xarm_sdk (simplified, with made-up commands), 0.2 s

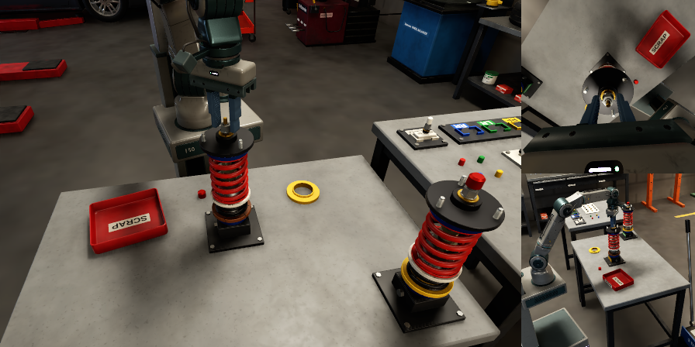R 598 -75 301, -1 -1 -100, -80 -60 1, 31. Base. Camera 1134 -256 618, -71 34 -62, 43 90 0
arm.set_servo_cartesian([597.6, -74.7, 301.4, 179.5, 0.0, -53.3])
arm.set_gripper_position(241)
base.move(0.0, 0.0, 0.0)

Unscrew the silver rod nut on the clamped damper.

arm.set_servo_cartesian([596.7, -74.6, 301.3, 179.5, 0.0, -84.3])
